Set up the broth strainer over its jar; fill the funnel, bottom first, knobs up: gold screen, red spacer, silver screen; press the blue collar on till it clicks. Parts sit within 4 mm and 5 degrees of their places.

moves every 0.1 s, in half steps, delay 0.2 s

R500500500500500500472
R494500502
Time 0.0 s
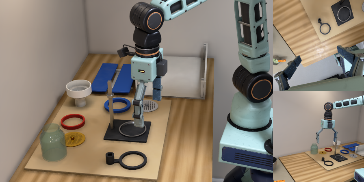C530 R499668510500600501537499593138e572586558

R483500508
R465502520497500500500
R443506531
R422512540
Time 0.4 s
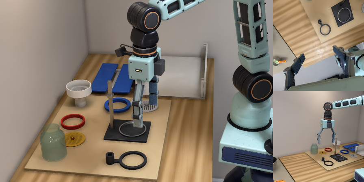C530 R497668511500600501537499593110e571586558

R409518545
R405522548
R407524549501500502500
R407526549
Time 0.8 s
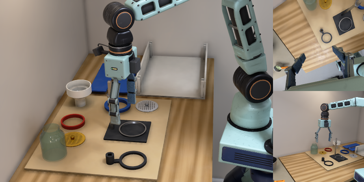C530 R479671520501600500537500593110e560589557

R405530548
R405532548
R407534546
R410534547
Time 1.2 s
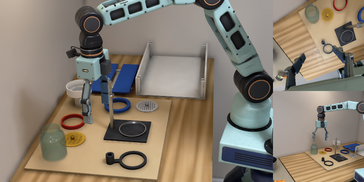C530 R458677530501600500537500593110e543596558

R407536546
R411538545
R415538543
R425534537
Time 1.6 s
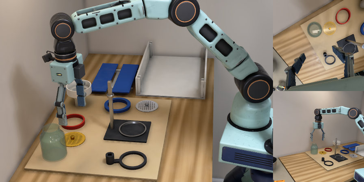C530 R438685540501600500537500593110e526609559

R438530530
R456520521
R473512514
R486506505
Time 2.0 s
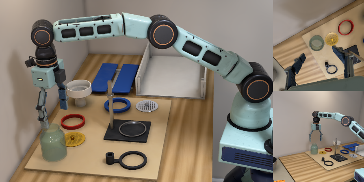C530 R423692548501600500537500593110e511626560

hold
hold
hold
R499508498
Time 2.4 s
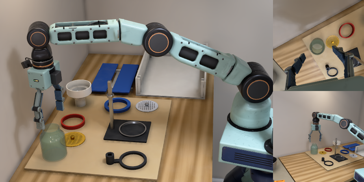C530 R421694549500600500537500593110e507633560

R498520497
R496536495
R495548494
R496554495
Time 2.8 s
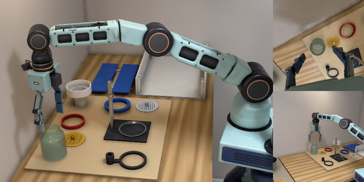C530 R420697549500600500537500593110e507633560

R497554500
R498544501
R498536501
R500522500
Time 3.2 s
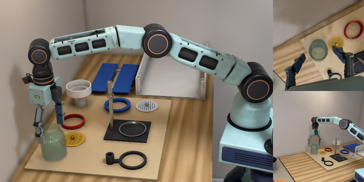C530 R420708548500600500537500593110e507634560

R500514500
hold
hold
R500500500501500502465
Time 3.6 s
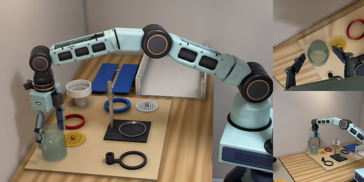C530 R420713548500600500537500593110e506634560

hold
hold
hold
hold
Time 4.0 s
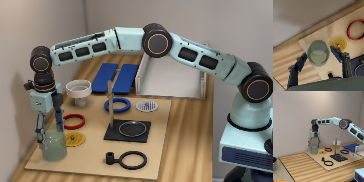C530 R420713548500600500537500593092e507634560

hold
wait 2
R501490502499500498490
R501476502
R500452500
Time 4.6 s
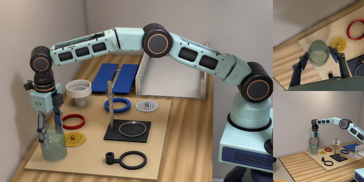C530 R420713548500600500537500593082e507634560

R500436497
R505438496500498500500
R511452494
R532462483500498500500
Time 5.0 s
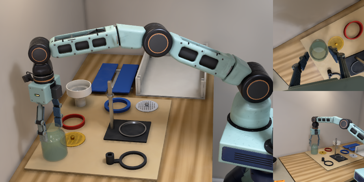C530 R420704548500600500537500593082e507633560

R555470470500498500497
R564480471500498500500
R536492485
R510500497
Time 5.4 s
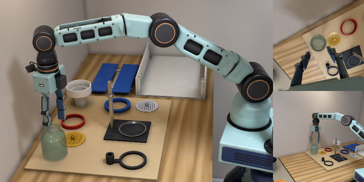C530 R426695544500600500535500594074e514622559

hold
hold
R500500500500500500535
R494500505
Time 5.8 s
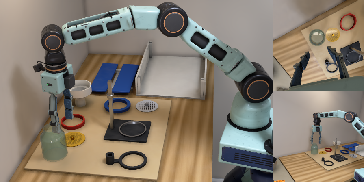C530 R431694542500600500535500594075e518617559

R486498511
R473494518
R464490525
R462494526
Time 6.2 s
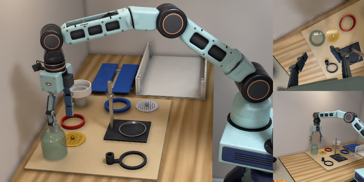C530 R430694543500600500535500594102e517618559

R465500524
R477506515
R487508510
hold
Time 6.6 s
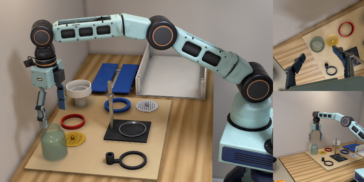C530 R422692549500600500535500594110e509629560

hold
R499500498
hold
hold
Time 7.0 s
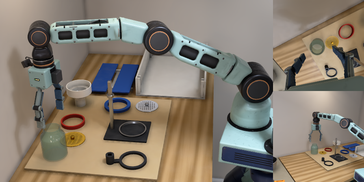C530 R421693550500600500535500594110e508632560

R500508497
R499520496
R498536494
R497550492
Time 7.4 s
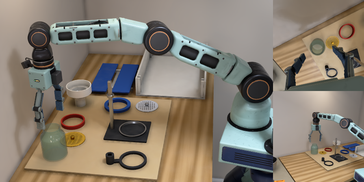C530 R420695549500600500535500594110e508632560

R498556494
R499556498
R501546502
R501536502
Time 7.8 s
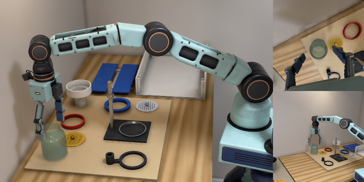C530 R420706548500600500535500594110e508632560

R500524500
R500514500
R500506500
hold
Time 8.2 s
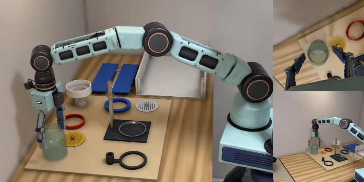C530 R420713548500600500535500594110e507633560

hold
R500500500500500500465
hold
hold
hold
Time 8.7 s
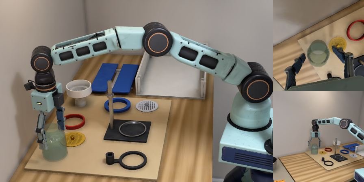C530 R420713548500600500535500594106e507633561

hold
hold
hold
hold
